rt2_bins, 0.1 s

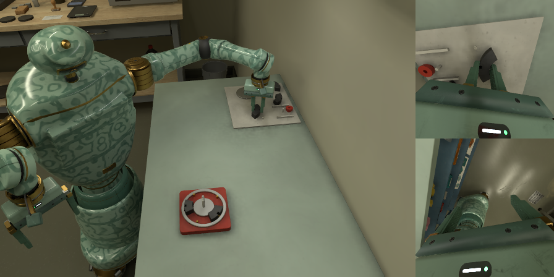R 433 -269 130, 0 0 -100, 0 -100 0, 110. L 457 549 33, 0 0 -100, -87 -49 0, 24. Base. Camera 992 -273 748, -53 52 -67, 73 68 -4

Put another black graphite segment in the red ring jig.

0 128 128 128 128 128 128 0 128 128 128 128 128 128 217 128 128 128
